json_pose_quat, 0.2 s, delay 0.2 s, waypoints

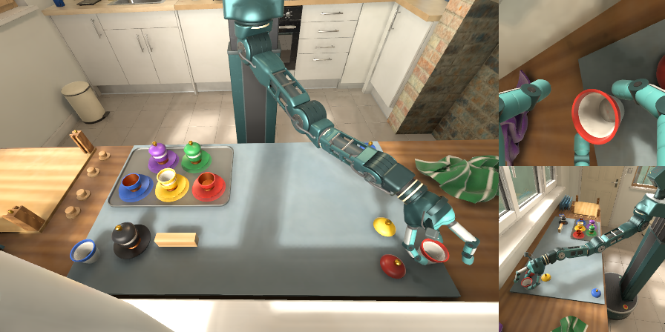R 747 438 75, 55 43 -72, -57 -44 -69, 73, tips 0 -46 152, 39 22 152, -39 22 152. Base. Camera 947 -1 628, -66 -3 -75, -1 100 -4
{"arm": {"position": [0.747, 0.438, 0.075], "rotation": [0.337, -0.833, 0.407, -0.163], "gripper": 0.073, "thumb": [0.000, -0.046, 0.152], "index": [0.039, 0.022, 0.152], "middle": [-0.039, 0.022, 0.152]}, "base": [0.000, 0.000, 0.000]}

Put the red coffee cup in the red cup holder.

{"arm": {"rotation": [0.334, -0.834, 0.408, -0.163], "gripper": 0.066, "thumb": [0.000, -0.042, 0.152], "index": [0.035, 0.020, 0.152], "middle": [-0.035, 0.020, 0.152]}}
